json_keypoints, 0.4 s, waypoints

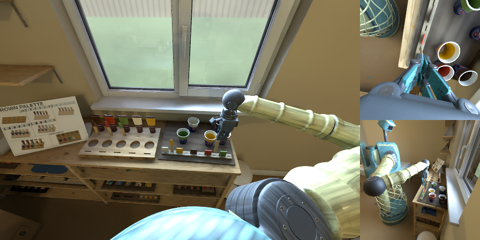R 368 -510 193, 0 0 -100, 75 -66 0, 1. Base. Head -37 42. Camera 117 -51 741, 60 -44 -67, -60 -80 0
{"arm": {"points": [367.4, -509.9, 312.6, 360.0, -503.0, 192.5, 375.7, -517.0, 192.6]}, "base": [0.0, 0.0, 0.000], "head": [-0.639, 0.732]}

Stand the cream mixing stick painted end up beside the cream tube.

{"arm": {"points": [416.1, -475.1, 382.7, 407.8, -468.1, 262.7, 422.7, -481.5, 262.6]}, "base": [0.3, 0.0, -0.001]}
